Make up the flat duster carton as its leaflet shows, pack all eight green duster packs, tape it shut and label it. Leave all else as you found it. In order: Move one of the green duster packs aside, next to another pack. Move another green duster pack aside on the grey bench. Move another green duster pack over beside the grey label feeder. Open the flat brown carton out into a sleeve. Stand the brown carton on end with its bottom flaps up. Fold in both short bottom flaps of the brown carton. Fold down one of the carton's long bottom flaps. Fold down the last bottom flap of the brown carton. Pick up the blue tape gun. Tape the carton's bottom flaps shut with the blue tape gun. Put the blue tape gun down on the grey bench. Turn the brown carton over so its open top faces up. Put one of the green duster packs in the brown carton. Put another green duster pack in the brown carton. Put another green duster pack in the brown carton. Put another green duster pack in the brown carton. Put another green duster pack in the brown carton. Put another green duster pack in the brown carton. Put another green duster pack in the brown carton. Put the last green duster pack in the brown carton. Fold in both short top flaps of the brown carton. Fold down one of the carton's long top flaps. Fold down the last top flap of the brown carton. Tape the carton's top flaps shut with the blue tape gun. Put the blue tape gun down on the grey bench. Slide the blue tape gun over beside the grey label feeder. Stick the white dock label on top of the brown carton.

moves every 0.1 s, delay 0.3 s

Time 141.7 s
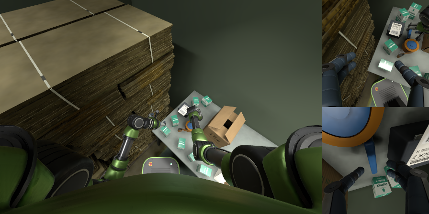C561 R587741362519586547429479567046t500468646i512531647m488532647e557653269 L495679327523579557588508453084t500551646i512450647m488450647e438654225 E500560

Rt500505500i500495500m500495500
Rt500504500i500495500m500495500
Rt500504500i500495500m500495500
Rt500505500i500495500m500495500
Ri500495500m500495500
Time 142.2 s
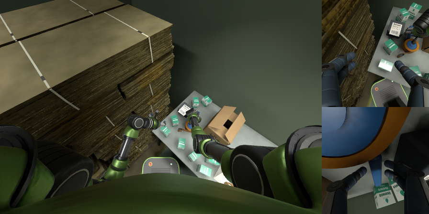C561 R587751362519586547429479567037t500473645i512527646m488527646e558650277 L495679327523579557588508453084t500551646i512450647m488450647e437654224 E500560

Rt500504500i500495500m500495500
Rt500504500i500495500m500495500
Rt500504500i500495500m500500499
Rt500502500i500495500m500501500
Rt500501500i500499500m500499500
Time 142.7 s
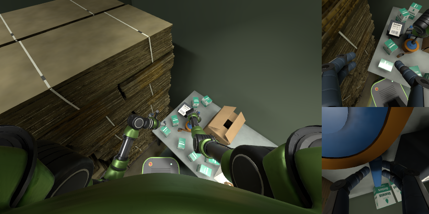C561 R587752362519586547429479567023t500480645i512519646m488520647e558650277 L495679327523579557588508453084t500551646i512450647m488450647e438654225 E500560

Rt500505498i500496498m500495499
R500500499t500510496i500493497m500491497
Rt500513495i500490496m500489497
Rm500490497
R498497500499499501500
R492484504497493503500
R485468508493486506500
R480455508491480509500
R477449504489477510500
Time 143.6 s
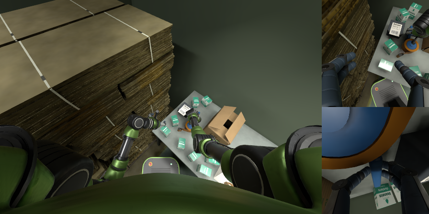C561 R587752362519586547429479567017t500483645i512516646m488518646e558650277 L495679327523579557588508453084t500551646i512450647m488450647e438654225 E500560

R477448499488475510500
R477449493487474509500m500493498
R477451489486474508500
R477453484486474507500
R477456480485474507500
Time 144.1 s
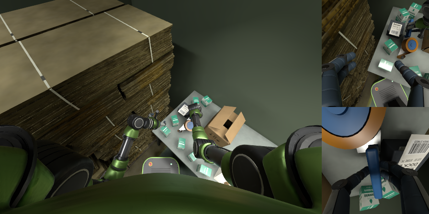C561 R579737364499592538417478550017t500482645i512516646m488516645e558653271 L495679327523579557588508453084t500551646i512450647m488450647e437654225 E500560

R478460476485474506500
R481464472484474505500
R484468469484474504500
R488472466484474503500
R491477463484474502500
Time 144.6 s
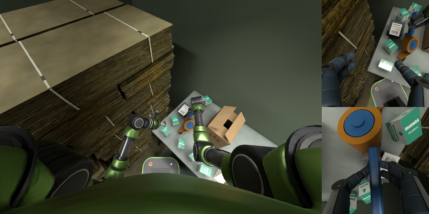C561 R570720358480596516406476523017t500482645i512516646m488517645e557654267 L495679327523579557588508453084t500551646i512450647m488450647e437654224 E500560

R495482461484474502500
R498486462485476501500
R500491472489482500500
hold
hold
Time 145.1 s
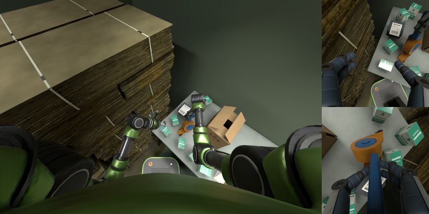C561 R565709345475596488404474495017t500482645i512516646m488517646e557654264 L495679327523579557588508453084t500551646i512450647m488450647e437654224 E500560

R500498497498499500500
hold
R500498499499500500500
hold
hold
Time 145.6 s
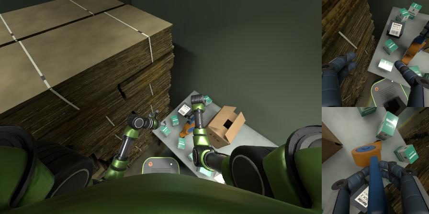C561 R565707338478594475405473482017t500482645i512516646m488517646e556655262 L495679327523579557588508453084t500551646i512450647m488450647e437654225 E500560

R500498499497499499500
R499498500494498499500
R499498500494498499500
hold
hold
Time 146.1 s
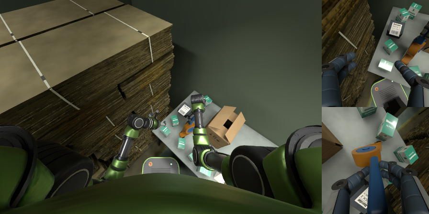C561 R565707337478594473405473482017t500482645i512516646m488517646e556655263 L495679327523579557588508453084t500551646i512450647m488450647e437654225 E500560

hold
hold
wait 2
R500499498
hold
hold
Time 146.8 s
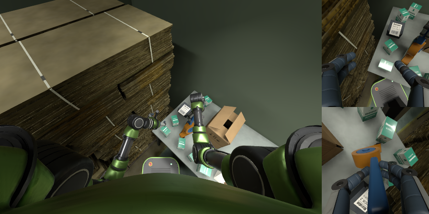C561 R565707337479593469406472482017t500482645i512516646m488517646e556654265 L495679327523579557588508453084t500551646i512450647m488450647e437654225 E500560

hold
Rt500515494i500489496m500492498
R499495499t500522489i500483493m500486495
R499479499t500523489m500485495
R499463499t500523489i500482493m500484495
R500464499i500481492m500484494
R500476499m500483494
R500488499
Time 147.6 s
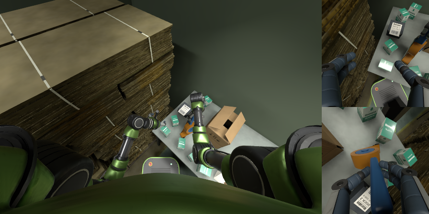C561 R565705337479593469406472482016t500483644i512516646m488517646e556654265 L495679327523579557588508453084t500551646i512450647m488450647e437654224 E500560

hold
hold
hold
R510488512503502496500 L505489503506502505500
R520478526506505493500 L509476506512503509500
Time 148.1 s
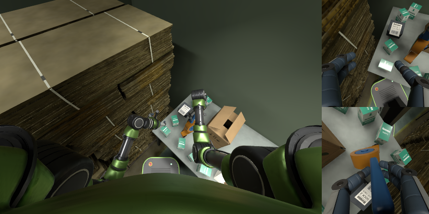C561 R565697337479593469406472482016t500483644i512516646m488517646e556654266 L495679327523579557588508453084t500551646i512450647m488450647e437654225 E500560

R533464540509508489500 L510457508516502506500
R542455547511510486500 L506443506515501499500
R548448549512511485500 L499440502511499491500
R551443546513511485500 L493447498507499486500
R553439541513512486500 L492464496504499488500
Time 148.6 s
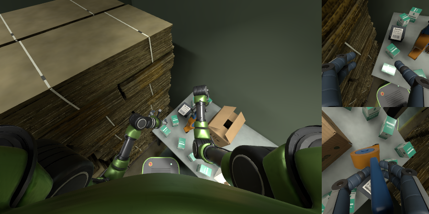C561 R572691346484596476403480486016t500483644i512516646m488517646e557653271 L498671329520573565586519453084t500551646i512450647m488450647e437655227 E500560

R554436535513512486500
R556434529512512487500
R558433524512512487500
R560432517511513489500 L500499499500500499500
R561432509511513490500
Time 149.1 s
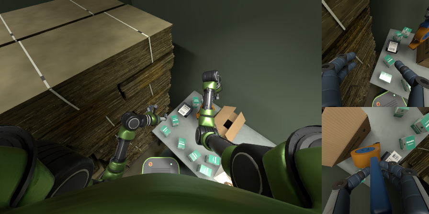C561 R593669363500600494400500500016t500483644i512516646m488517646e562646286 L496655329528565571589511455084t500551646i512450647m488450647e437654224 E500560

R563434500510513491500
R565436492510513493500 L499499498
R568440484509512495500
R570444477509512497500
R573452471508511500500
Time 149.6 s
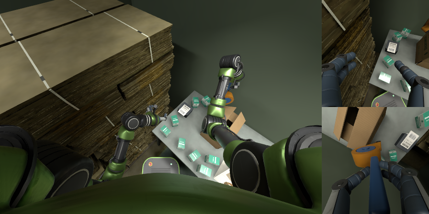C561 R614646369512599506402511516016t500483644i512516646m488517646e570638297 L496655329529564571589510455084t500551646i512450647m488450647e437654224 E500560

R575459465508511502500
R577466461508510505500
R578473457508510507500
R578478455509510509500
R577482455509511509500
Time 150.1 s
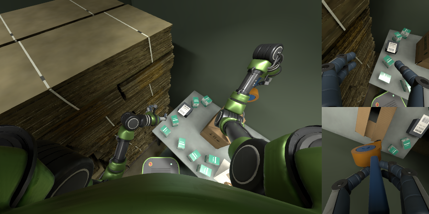C561 R646625360516597516407509534016t500483644i512516646m488517646e586630301 L496655329529564571589510455084t500551646i512450647m488450647e437654224 E500560

R569485459509511509500
R557488465508510507500t500521490i500481491
R536491476
R518494486503504502500
hold
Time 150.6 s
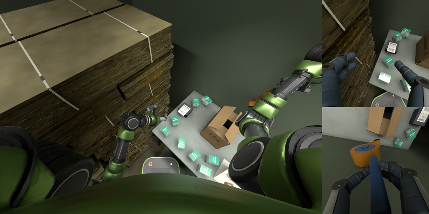C561 R675618344506597525412493548016t500483644i512516646m488517646e607621295 L496655329529564571589510455084t500551646i512450647m488450647e437654224 E500560

hold
hold
hold
hold
hold
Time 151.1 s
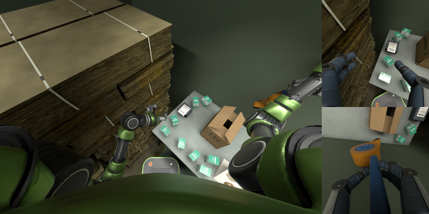C561 R682617340504596528415488551016t500483644i512515646m488517646e614617292 L496655329529564571589510455084t500551646i512450647m488450647e437654224 E500560

R498497498 L498499498
R497496498
hold
L498500498
hold
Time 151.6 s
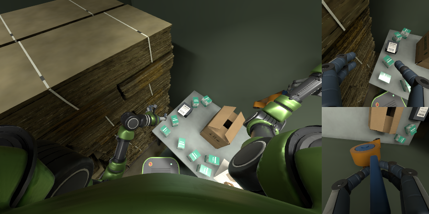C561 R682617340504596528415488551016t500483644i512515645m488517646e614617292 L496655329529564571589510455084t500551646i512450647m488450647e437654224 E500560

hold
hold
B500497497
B499491490
B498481480
B497471469
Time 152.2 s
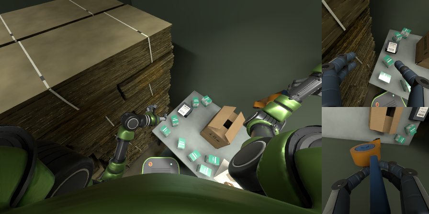C561 R682616340504596528415488551016t500483644i512515645m488517646e614617292 L496655329529564571589510455084t500551646i512450647m488450647e437654224 E500560

R506501497501500500500 B496462459
R507502497 B494455450
B493450444
B492446440
B492445438
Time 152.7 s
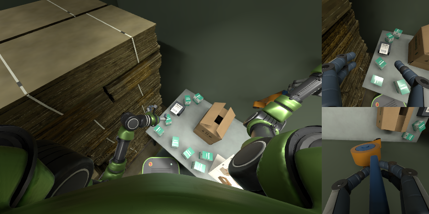C561 R683616340505596528415489551016t500483644i512515645m488517646e617617291 L497655329529564571589510455084t500551646i512450647m488450647e439654223 E500560

Rt500521491i500482493m500483493 B492445438
B492446439
B493449443
B494454448
B495461456
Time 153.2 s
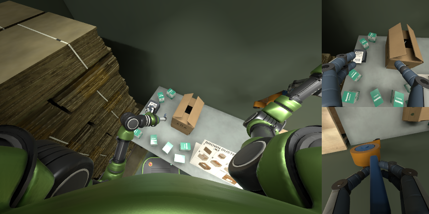C561 R682617340504596529415488551016t500483644i512515645m488517646e618618288 L496655328528564571589510455084t500551646i512450647m488450647e439654224 E500560

L496499499 B496469465
B498478475
B499487486
hold
hold
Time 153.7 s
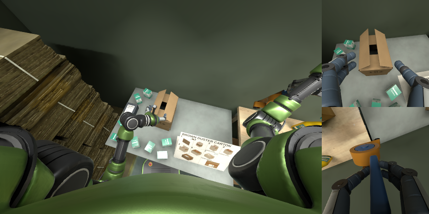C561 R681617340504596529415488551016t500483645i512515646m488517646e611618292 L494655329528564571589511455084t500551646i512450647m488450647e434654223 E500560

hold
hold
hold
hold
hold
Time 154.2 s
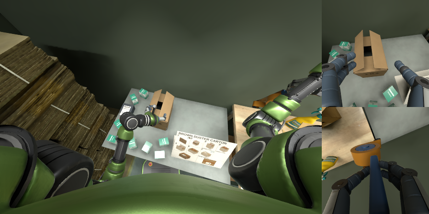C561 R682616340505596529415489551016t500483645i512515646m488517646e614618292 L495655329529564571589510455084t500551646i512450647m488450647e437654223 E500560

hold
hold
R484500514500496500500 L495516510497496500500
R472505530500492500500 L494534522494493501500
R458510548500487501500 L492554535491489502500
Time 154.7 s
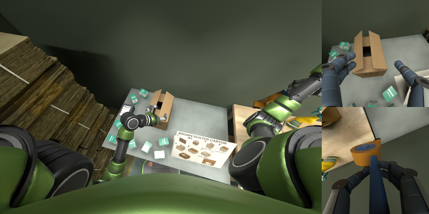C561 R682617340504596529415488551016t500483645i512515646m488517646e613617292 L495654329528564571589510455084t500551646i512450647m488450647e436654224 E500560

R447513558500484502500 L490565542489486503500
R438513562500483502500 L489564540489486503500
R432513561500482502500 L488556532490487503500
R427512558500482502500 L490537519
R424511553499481502500 L494520508
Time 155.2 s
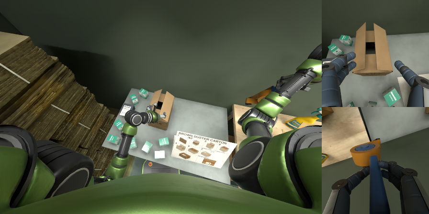C561 R672620353500596529410487542016t500483645i512515646m488517646e608619297 L494668338521570568593509463084t500551646i512450647m488450647e439655229 E500560

R421511549499481502500 L497507502499498500500
R420510546499481502500
R417510543499482502500
R415509541499482502500
R413508536499481502500
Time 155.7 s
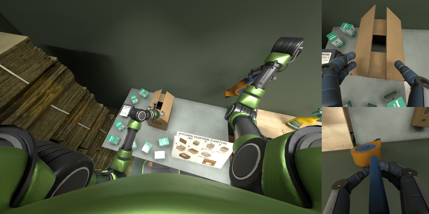C561 R647625373491596527403485521016t500483645i512515646m488516646e595621305 L491683346511577563596508473084t500551646i512450647m488450647e441656234 E500560

R411506532498481501500
R409505526498481501500
R408504522498481501500
R407502518498481501500m500482492
R406500514498480501500
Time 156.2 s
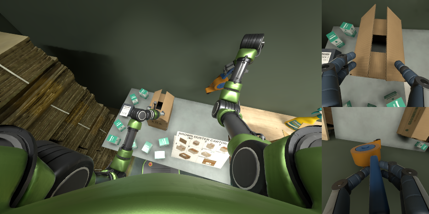C561 R612630392482596520402483494016t500483645i512515646m488516646e580622312 L491683346511577563596508474084t500551646i512450647m488450647e442656235 E500560

R405497510497480500500
R405495506497479500500
R405491502497477499500
R406487499497476498500
R408482498498472497500 L499499498
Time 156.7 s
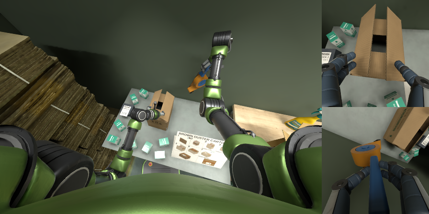C561 R576632400477597511407481469016t500483645i512515646m488516646e563622316 L491683346511577563596508474084t500551646i512450647m488450647e442656235 E500560

R414479501499469496500
R426481508501466496500
R440486517503465496500
R452497527506464498500
R460507535508465500500
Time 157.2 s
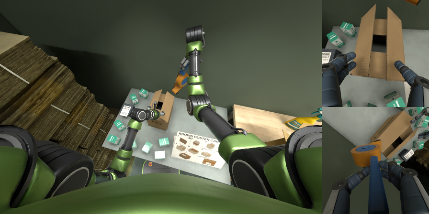C561 R543628400478598500420482443016t500483645i512515646m488516646e546618318 L492683346511577563596508474084t500551646i512450647m488450647e442656234 E500560

R467515535510469502500
R472519531510474503500
R481514520508483503500
R490508510505491502500
hold
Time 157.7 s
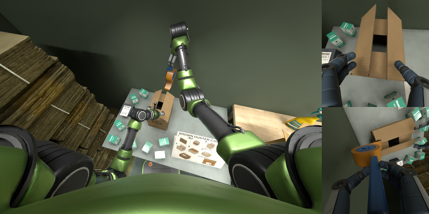C561 R521627409483599496454488412016t500483645i512515646m488516646e538611322 L492683346511577563596508474084t500551646i512450647m488450647e442656235 E500560

hold
R501498499
hold
hold
hold
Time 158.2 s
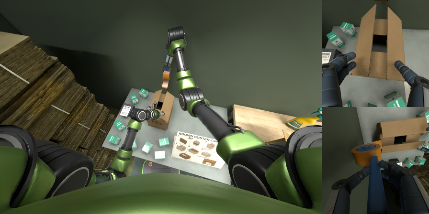C561 R514632416481598500472494404016t500482645i512515646m488516646e537611322 L492683346511577563596508474084t500551646i512450647m488450647e442656234 E500560

R502497499 L501499499
L501499499
hold
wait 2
L500507499
R501500499 L500514499
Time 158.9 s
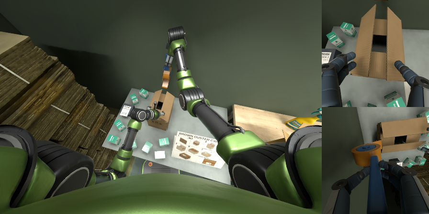C561 R515632417481598500472495404016t500482645i512515646m488516646e538610322 L492683346511577563596508474084t500551646i512450647m488450647e442656235 E500560

R501510499501499500500 L500521498
R501523500501499499500 L501523498
R501532501502499498500 L504523497
R501536501502499498500 L506522497
R501537501 L507522498
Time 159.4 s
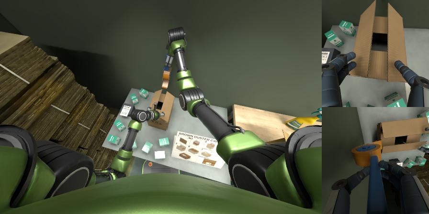C561 R515632417481598500472495404016t500482645i512515646m488516646e538611322 L492687346511577563596508474084t500551646i512450647m488450647e442656234 E500560

R501536500 L506522498
R501535499 L504524499
R501534498 L502524500
R500534499 L500522500m500501500
R500532499 L498519500
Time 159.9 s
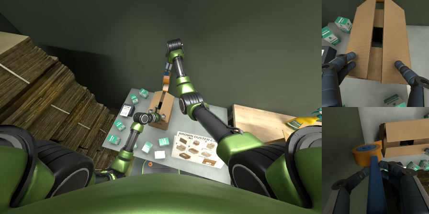C561 R515646418483599501473497404016t500482645i512515646m488516646e538615319 L494695346511577563596508474085t500552645i512450647m488449647e442656234 E500560

R500523499 L498514500
R500512499
hold
Lt500502500
R501499500
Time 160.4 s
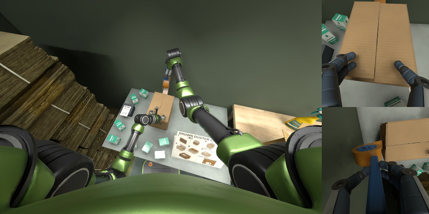C561 R515661418483599501473497404016t500482645i512515646m488516646e539619317 L494701347512576564596507474083t500551645i512450647m488450646e442656235 E500560

hold
R500499499 Lm500498501
R497502492500500500500 Lt500502501
R494506484499501500500
R493506478496500500500 Lt500503501
R493504476494500501500 Lm500497500
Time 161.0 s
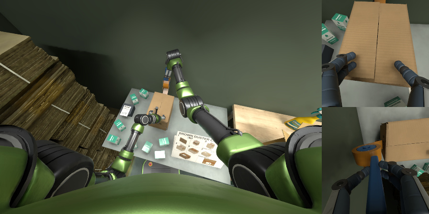C561 R515662418483599501473497404016t500482645i512515646m488516646e539619317 L494702347512576564596507474083t500551645i512450647m488451646e442656235 E500560

R493500475492499502500 Lt500503500
R493499476491498503500
R495498482
R497498489495499502500 Lt500504500
Lm500496501
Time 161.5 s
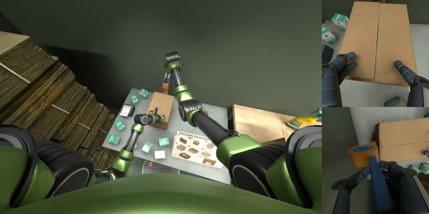C561 R513664411483598497473492404016t500483644i512516646m488517646e538623314 L494701347512576564596507474083t500551646i512450647m488451647e442656235 E500560

hold
R500500497
hold
R500499497 Lt500505500
R499492493497500501500 Lm500495500
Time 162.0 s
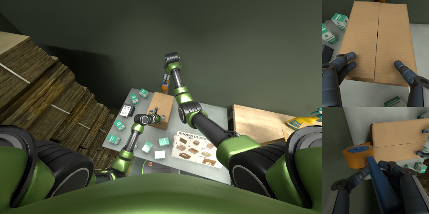C561 R511663407482598493474489404016t500482644i512515646m488516646e538625312 L494701347512576564596507474083t500551646i512450647m488450647e442656235 E500560

R497485489499501501500
R496479485501501500500
R495477481503500500500
R494478478505500499500
R494480476506499499500 Lt500505499
R493484474508499498500
